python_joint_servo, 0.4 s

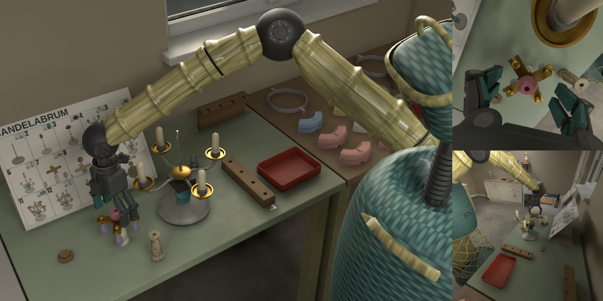R joints 125 -12 46 78 -37 -59 144, 732 262 124, 0 -1 -100, -100 -8 0, 96. Torso joints 520. Camera -168 734 1062, 57 -56 -61, -71 -71 -1
arm.servo_j([2.187, -0.201, 0.809, 1.365, -0.641, -1.035, 2.520])
arm.gripper.move(0.096)
torso.move(0.520)

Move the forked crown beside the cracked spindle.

arm.servo_j([2.159, -0.212, 0.791, 1.370, -0.655, -1.001, 2.533])
